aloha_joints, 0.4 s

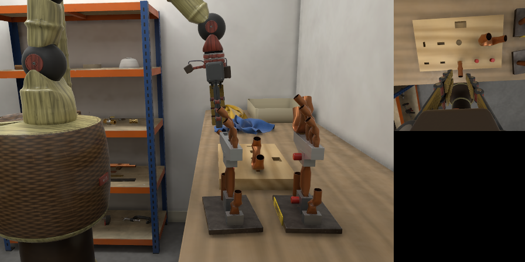R joints -7 7 33 96 0 39 0, 572 68 157, 7 1 -100, 12 -99 0, 35. Torso joints 260. Camera 691 -920 345, -18 96 -22, 98 18 -2
[-0.121, 0.125, 0.580, 1.672, 0.005, 0.687, -0.004, 0.27, 0.260]

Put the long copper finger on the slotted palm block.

[-0.119, 0.134, 0.587, 1.670, 0.005, 0.673, -0.007, 0.27, 0.260]
